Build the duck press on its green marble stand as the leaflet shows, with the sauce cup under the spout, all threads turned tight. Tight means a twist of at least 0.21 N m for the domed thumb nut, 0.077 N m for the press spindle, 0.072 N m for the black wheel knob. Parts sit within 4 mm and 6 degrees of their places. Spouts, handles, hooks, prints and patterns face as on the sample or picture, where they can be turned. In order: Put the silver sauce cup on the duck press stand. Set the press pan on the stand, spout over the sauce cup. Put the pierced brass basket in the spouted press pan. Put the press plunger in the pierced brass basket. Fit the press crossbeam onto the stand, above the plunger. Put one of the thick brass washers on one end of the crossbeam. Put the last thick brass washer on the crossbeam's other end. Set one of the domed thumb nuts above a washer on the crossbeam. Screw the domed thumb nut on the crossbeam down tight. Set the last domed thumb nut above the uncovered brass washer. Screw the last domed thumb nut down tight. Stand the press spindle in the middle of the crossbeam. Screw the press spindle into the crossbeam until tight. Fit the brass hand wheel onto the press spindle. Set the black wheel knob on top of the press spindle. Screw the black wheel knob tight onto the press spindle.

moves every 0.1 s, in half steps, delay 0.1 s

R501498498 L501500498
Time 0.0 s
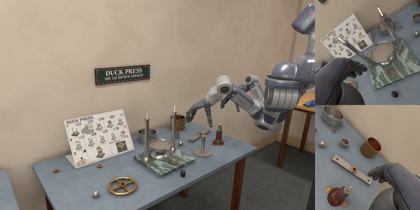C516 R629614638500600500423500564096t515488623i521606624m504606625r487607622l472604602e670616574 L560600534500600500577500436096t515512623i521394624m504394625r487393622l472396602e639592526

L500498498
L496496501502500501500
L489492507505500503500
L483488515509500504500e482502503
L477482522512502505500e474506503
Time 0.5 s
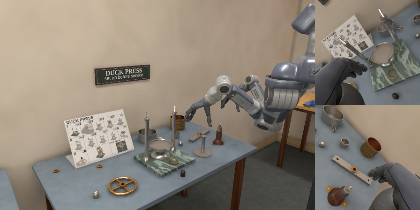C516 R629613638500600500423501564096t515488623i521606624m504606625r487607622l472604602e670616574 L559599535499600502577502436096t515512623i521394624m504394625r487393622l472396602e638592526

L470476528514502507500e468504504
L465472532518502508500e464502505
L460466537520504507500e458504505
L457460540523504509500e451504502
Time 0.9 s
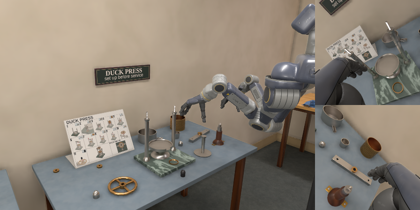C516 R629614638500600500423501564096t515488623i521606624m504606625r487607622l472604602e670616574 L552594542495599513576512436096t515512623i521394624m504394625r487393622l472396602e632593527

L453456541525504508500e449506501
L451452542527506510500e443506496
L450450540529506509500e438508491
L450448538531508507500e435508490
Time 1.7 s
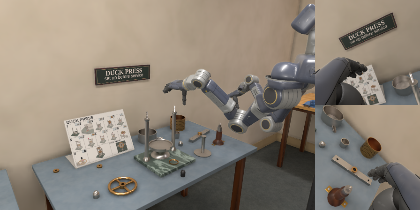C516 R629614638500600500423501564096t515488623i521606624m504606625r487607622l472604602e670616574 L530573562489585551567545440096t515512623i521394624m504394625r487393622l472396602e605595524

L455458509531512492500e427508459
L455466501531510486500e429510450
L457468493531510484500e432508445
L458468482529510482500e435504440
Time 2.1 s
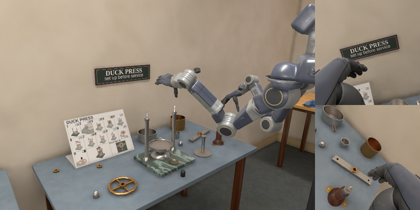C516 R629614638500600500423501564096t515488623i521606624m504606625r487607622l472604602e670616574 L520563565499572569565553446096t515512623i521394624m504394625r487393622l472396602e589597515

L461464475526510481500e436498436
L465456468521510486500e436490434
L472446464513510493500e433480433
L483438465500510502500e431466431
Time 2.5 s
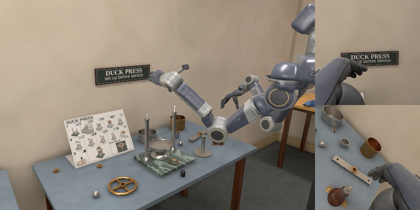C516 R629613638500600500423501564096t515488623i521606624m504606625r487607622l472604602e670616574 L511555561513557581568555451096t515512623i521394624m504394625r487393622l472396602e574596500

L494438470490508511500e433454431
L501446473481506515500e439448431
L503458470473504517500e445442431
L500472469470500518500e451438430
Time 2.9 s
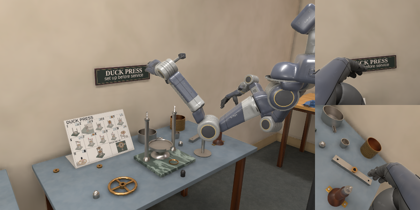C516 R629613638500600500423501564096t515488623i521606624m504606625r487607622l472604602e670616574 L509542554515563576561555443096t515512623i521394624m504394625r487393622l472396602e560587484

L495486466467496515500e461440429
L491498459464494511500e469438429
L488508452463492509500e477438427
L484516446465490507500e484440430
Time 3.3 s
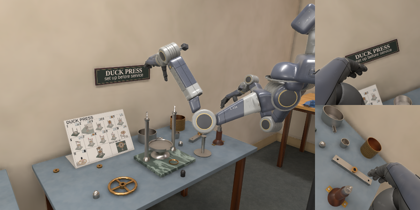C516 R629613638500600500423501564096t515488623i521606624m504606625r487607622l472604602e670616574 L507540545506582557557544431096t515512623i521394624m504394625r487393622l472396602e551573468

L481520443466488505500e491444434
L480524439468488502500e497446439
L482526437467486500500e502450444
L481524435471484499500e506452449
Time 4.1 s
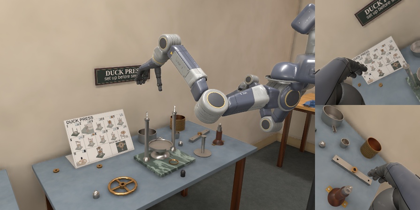C516 R629613638500600500423501564096t515488623i521606624m504606625r487607622l472604602e670616573 L498550519498599515570512429096t515512623i521394624m504394625r487393622l472396602e551552442

L493510458487490497500e505480480
L496508470489494499500e505482488
L498508478492496500500e504486491
R502500500 L501500489
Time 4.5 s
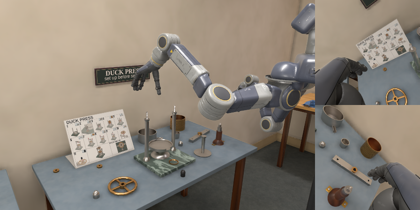C516 R629613638500600500423501564096t515488623i521606624m504606625r487607622l472604602e670616573 L496554507500600502576501435096t515512623i521394624m504394625r487393622l472396602e554546436

L503498497
hold
hold
hold
hold
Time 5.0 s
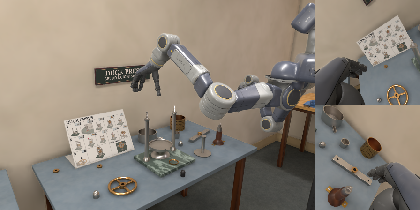C516 R629613638500600500423501564096t515488623i521606624m504606625r487607622l472604602e671616573 L496555506500600500577500436096t515512623i521394624m504394625r487393622l472396602e554546435

hold
L506496499
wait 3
R500498500
R496490501503498503500
R486478503503496505500e498498517
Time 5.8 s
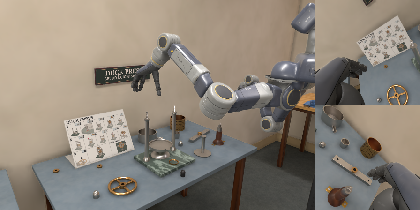C516 R629613638500600500423501564096t515488623i521606624m504606625r487607622l472604602e670616573 L496554506500600500577500436096t515512623i521394624m504394625r487393622l472396602e554546435

R477464506506496509500e501494529
R471452507509494512500e505490534
R464440505510490514500e509484541
R461434502510488514500e512480548
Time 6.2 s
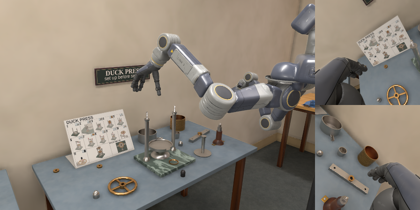C516 R623606639494600505421492561096t515488623i521606624m504606625r487607622l472604602e671614578 L496554506500600500577500436096t515512623i521394624m504394625r487393622l472396602e554546435

R460434498510488514500e519476551
R463436491509486512500e526472553
R467442486508484508500e533468556
R474452480507484504500e539466556
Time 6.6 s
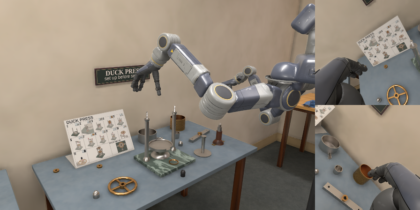C516 R614591639484598511417480552096t515488623i521606624m504606625r487607622l472604602e675609590 L496554506500600500577500436096t515512623i521394624m504394625r487393622l472396602e554546435

R482466478504486501500e545464555
R490482476501486496500e550460551
R498498476496488493500e555458544
R508510475493492489500e557458537
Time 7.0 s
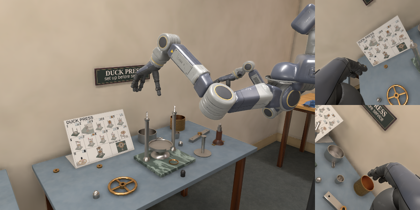C516 R609584634483598513411479541096t515488623i521606624m504606625r487607622l472604602e684601602 L496554506500600500577500436096t515512623i521394624m504394625r487393622l472396602e554546435

R515520478493494487500e555460531
R520526482490496486500e552464524 L504498499
R523528486490498486500e544468520
R524528488491500488500e538472513
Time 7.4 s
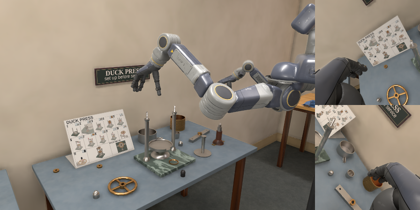C516 R611588629492599506408490538096t515488623i521606624m504606625r487607622l472604602e697592609 L496554506500600500577500436096t515512623i521394624m504394625r487393622l472396602e554546435

R520524491492500492500e531478509
R515514494494500493500e520484505
R509508496e507490504
hold
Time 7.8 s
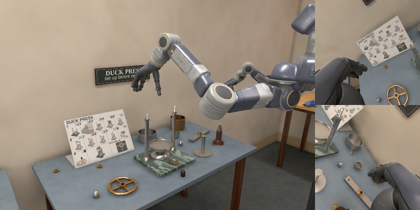C516 R616593627500600500408499538096t515488623i521606624m504606625r487607622l472604602e704587611 L496554506500600500577500436096t515512623i521394624m504394625r487393622l472396602e554546435

hold
hold
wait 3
R504498499
R506498499
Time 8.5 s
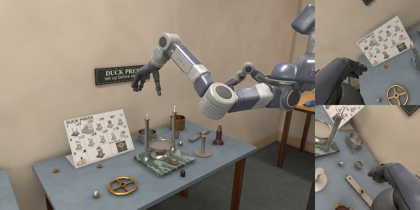C516 R616594627500600500408500538096t515488623i521606624m504606625r487607622l472604602e704587611 L496554506500600500577500436096t515512623i521394624m504394625r487393622l472396602e554546435

hold
hold
hold
B502500499
B508500498
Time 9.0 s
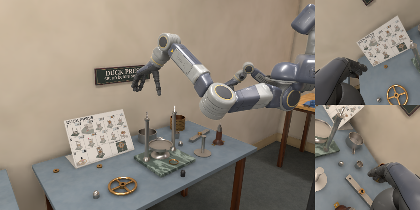C516 R617594627500600500408500538096t515488623i521606624m504606625r487607622l472604602e705587611 L496554506500600500577500436096t515512623i521394624m504394625r487393622l472396602e554546435

B515500496
B522500494
L497502505500500498500 B529499492
B535499490
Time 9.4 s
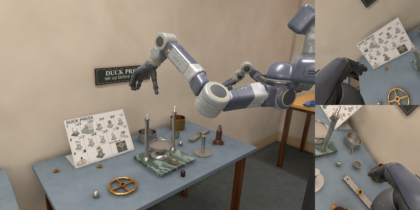C516 R614593631500600500408500539096t515488623i521606624m504606625r487607622l472604602e701587615 L492554511499600500576501435096t515512623i521394624m504394625r487393622l472396602e549546441

B540499488
B545499487
B549499487
B552499486
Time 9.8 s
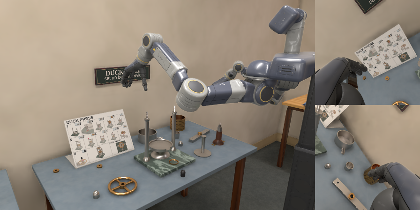C516 R605594645500600500409500542096t515488623i521606624m504606625r487607622l472604602e692587625 L480554529500600500574500432096t515512623i521394624m504394625r487393622l472396602e534546457

B554498484
B556498484
L504498501 B556499484
B556499484
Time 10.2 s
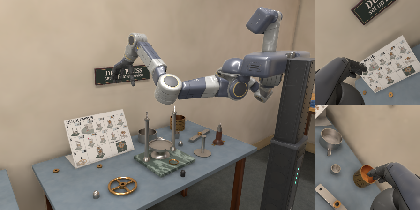C516 R594594664500600500411500547096t515488623i521606624m504606625r487607622l472604602e680587640 L463554554500600500570500429096t515512623i521394624m504394625r487393622l472396602e514546480

B555498485
B553499486
B549499486
B545499487
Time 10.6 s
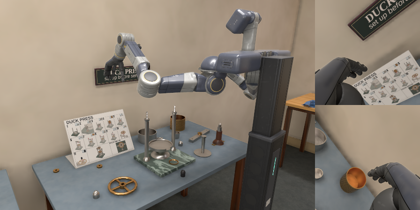C516 R584594684500600500414500551096t515488623i521606624m504606625r487607622l472604602e669587656 L448554581500600500567500426096t515512623i521394624m504394625r487393622l472396602e495546503

B541499488
B536499490
B530499491
B523500493
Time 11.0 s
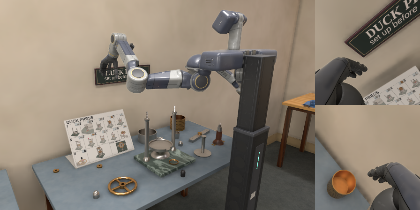C516 R577594699500600500416500554096t515488623i521606624m504606625r487607622l472604602e661587668 L437554601500600500564500423096t515512623i521394624m504394625r487393622l472396602e482546522

B517500495
B510500497
hold
hold
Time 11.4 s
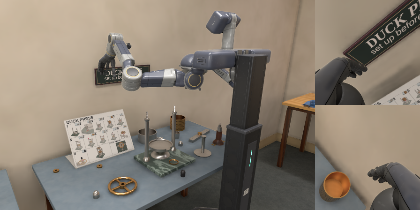C516 R574594706500600500417500555096t515488623i521606624m504606625r487607622l472604602e658587673 L433554610500600500563500422096t515512623i521394624m504394625r487393622l472396602e476546530

hold
hold
Ri501500500r500487501l500497502
Ri502500500m501500500r500460494l502476507
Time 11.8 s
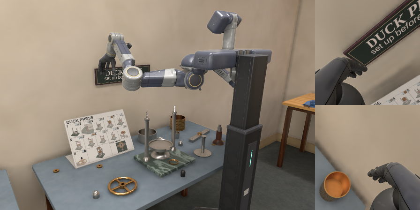C516 R575593705500600500417500555096t515488623i521606624m504606625r487607622l472604602e658587673 L434554610500600500563500422096t515512623i521394624m504394625r487393622l472396602e476546530

Ri502500500m502500500r502439468l506444494
Rm502500500r503449451l507439465
Rr502476453l504462454
Rr501496474l501491465
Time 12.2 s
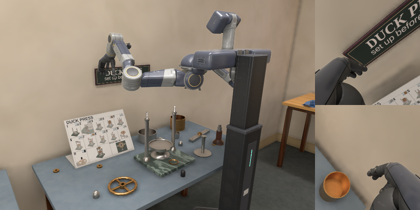C516 R574594706500600500417500555096t515488623i523606624m506606625r489544592l477548596e658587673 L433554610500600500563500422096t515512623i521394624m504394625r487393622l472396602e476546530

Rl500500488
Rt500501501i501497501m500498500l501501495
R496508491500502500500t500510501i501487501m500490500
R488518478500506500500t500512501i500485501m500488500
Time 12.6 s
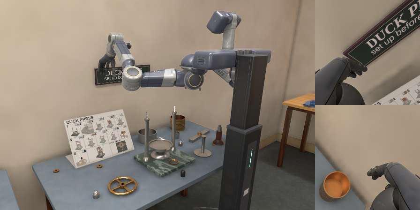C516 R574594706500600500417500555096t515488623i523605624m506606625r490540567l478538562e658587673 L433554610500600500563500422096t515512623i521394624m504394625r487393622l472396602e476546530

R476536465t500513501i500489500m500488500
R467558453500502500500t500506500m500495500
R459570446t500505500m500495500
R456576443t500505500i500497500m500498500r500500499l500500499e480544470
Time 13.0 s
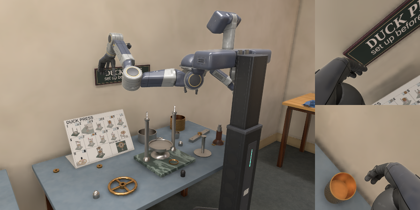C516 R569602699500600500418500558074t515502624i524590626m506592625r490540566l479539560e655593670 L433554610500600500563500422096t515512623i521394624m504394625r487393622l472396602e476546530

R456578443t500501500i500500499m500499500e481542468
R456576443500502502500i500500499m500499500e478542464
R456576443i500501500e476540463
R456578443r500500501e476538463
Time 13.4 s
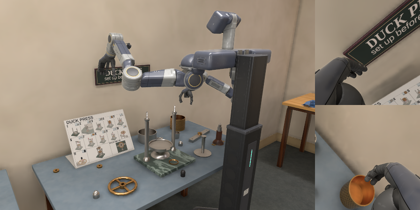C516 R559619686500600500419500558070t515505624i524589625m506591625r490540565l479539559e651602662 L433554610500600500563500422096t515512623i521394624m504394625r487393622l472396602e476546530

R458578443500500500500e476534463
R458578443
R459580446
R462584450
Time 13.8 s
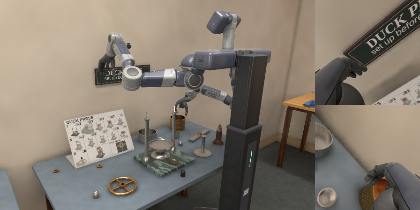C516 R549637673500600500419500559070t515504624i524589625m506590625r490540566l479539559e646610654 L433554610500600500563500422096t515512623i521394624m504394625r487393622l472396602e476546530

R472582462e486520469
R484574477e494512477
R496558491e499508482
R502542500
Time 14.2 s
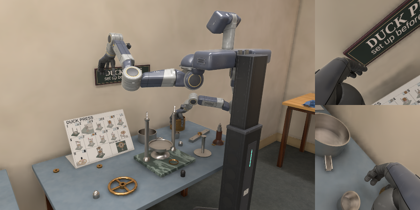C516 R543655665500600500419500558070t515504624i524589625m506590625r490540566l479539559e642615646 L433554610500600500563500422096t515512623i521394624m504394625r487393622l472396602e476546530

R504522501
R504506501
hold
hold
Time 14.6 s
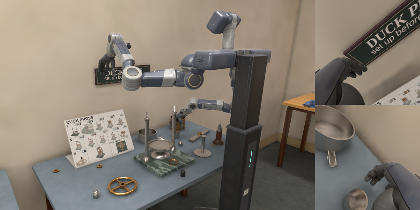C516 R543661665500600500419500558070t515504624i524589625m506590625r490540566l479539559e643616644 L433554610500600500563500422096t515512623i521394624m504394625r487393622l472396602e476546530

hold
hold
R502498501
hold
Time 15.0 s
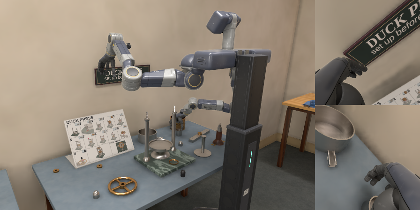C516 R543661665500600500419500558070t515504624i524589625m506590625r490540566l479539559e643616644 L433554610500600500563500422096t515512623i521394624m504394625r487393622l472396602e476546530

hold
R511494520500510500500
R520488538500520500500
R528484553500528500500
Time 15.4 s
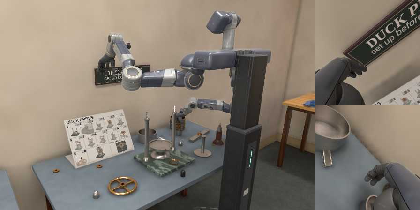C516 R543661667500600500421500561070t515504624i524589625m506590625r490540566l479539559e643616644 L433554610500600500563500422096t515512623i521394624m504394625r487393622l472396602e476546530

R531488558500532500500
R523504542500524500500
R513518519500514500500
R506514507
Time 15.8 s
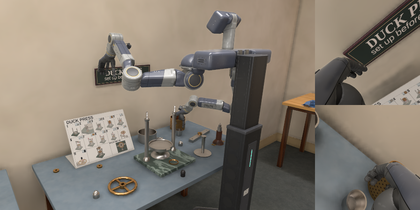C516 R548659678500600500435500576070t515504624i524589625m506590625r490540566l479539559e643617642 L433554610500600500563500422096t515512623i521394624m504394625r487393622l472396602e476546530

R502504501500502502500e501498504
hold
R504498499
hold
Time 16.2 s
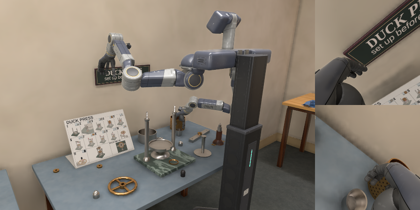C516 R549661679500600500437500578070t515504624i524589625m506590625r490540566l479539559e643617642 L433554610500600500563500422096t515512623i521394624m504394625r487393622l472396602e476546530

R504502499
R502514500
R502526500500502498500
R502534500
R502538500500500500500
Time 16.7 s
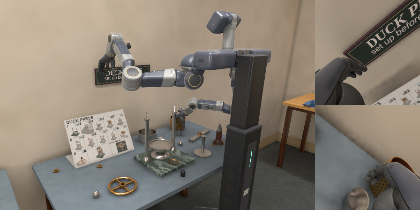C516 R549664679500600500437500578070t515504624i524589625m506590625r490540566l479539559e643617641 L433554610500600500563500422096t515512623i521394624m504394625r487393622l472396602e476546530

R504532499
R504520499
R502510500
hold
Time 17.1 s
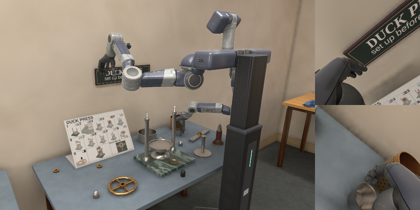C516 R549671679501600500437500578070t515504624i524589625m506590625r490540566l479539559e642618639 L433554610500600500563500422096t515512623i521394624m504394625r487393622l472396602e476546530

hold
hold
Rt500509500i500491500m500492500
R504500499t500513500i500488500m500488500
Rt500512500i500488500m500488500
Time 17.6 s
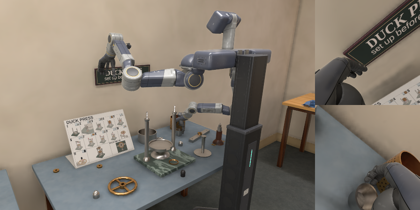C516 R549672679501600500437500578061t515508624i524584625m506586625r490540566l479539559e642618639 L433554610500600500563500422096t515512623i521394624m504394625r487393622l472396602e476546530

Rt499500500i500499500m500499500
Rt500506499i500497499m500498499r500500499
R502500500t501516498i499493499m500494498r500500497l501501498
Rt502526495i499487498m500487497l501500497
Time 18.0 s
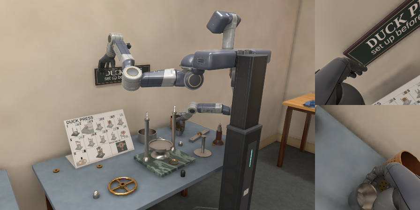C516 R549672679501600500437500578047t515516624i524578625m506579625r490540566l479539559e642618639 L433554610500600500563500422096t515512623i521394624m504394625r487393622l472396602e476546530

Ri499487498r500500497l501500497
Rt502525494i499485497m500488497r500500497l500500497
Rr500500497
R502496500i498485498r500500497l500501498
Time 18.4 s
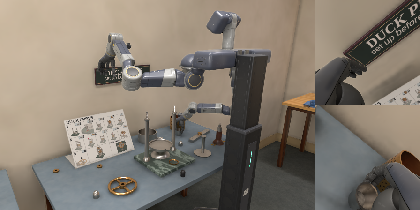C516 R549672679501600500437500578043t515518624i524577625m506576625r490540562l479539555e642618639 L433554610500600500563500422096t515512623i521394624m504394625r487393622l472396602e476546530

R502478500r500500497l500501498
R501454496e502494516
R491434482500494500500t503525494r500501497l500501498e498492525
R476424465500488500500e487490530
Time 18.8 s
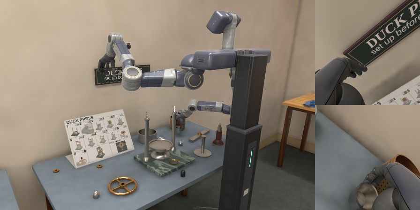C516 R548665678500600500437500578043t514518624i524577625m506576625r490540559l479540553e643617640 L433554610500600500563500422096t515512623i521394624m504394625r487393622l472396602e476546530

R463424445500482500500e476490535
R456428433500478500500t503524494r499501499l500501499e465488540
R451432428500476500500e455484542
R450436426500474500500t503523495i498486498m500489498r500501499e445480545
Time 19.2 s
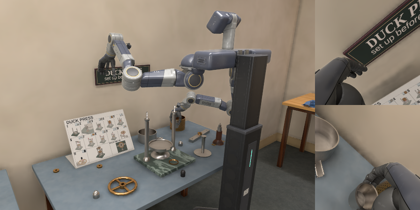C516 R539649665501600500426500568043t515518624i524577625m506576625r490541557l478542551e638615647 L433554610500600500563500422096t515512623i521394624m504394625r487393622l472396602e476546530

R450436426500474500500e439476545
R451436428498476500500e430472543
R451436428498476500500t502522495i499487497m500490497r500501499e425468538
R450438426500474502500t501521496m500491498e421464529
